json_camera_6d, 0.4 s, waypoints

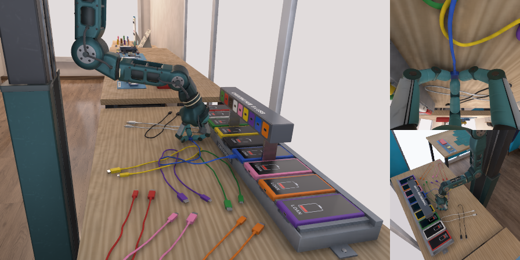R -21 28 1053, -16 73 67, -96 -28 7, 9, tips 0 -18 137, 15 8 137, -3 2 129. Base. Camera 412, 4 -93 -36
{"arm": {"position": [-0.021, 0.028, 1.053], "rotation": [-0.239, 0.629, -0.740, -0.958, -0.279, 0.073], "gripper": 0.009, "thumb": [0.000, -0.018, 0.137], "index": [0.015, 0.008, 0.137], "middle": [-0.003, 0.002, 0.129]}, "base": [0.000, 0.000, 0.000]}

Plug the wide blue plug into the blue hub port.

{"arm": {"position": [-0.020, 0.020, 1.049], "rotation": [-0.239, 0.629, -0.739, -0.958, -0.278, 0.073], "gripper": 0.000, "thumb": [0.000, -0.010, 0.132], "index": [0.005, 0.002, 0.130], "middle": [-0.005, 0.003, 0.131]}, "base": [0.000, 0.000, 0.000]}
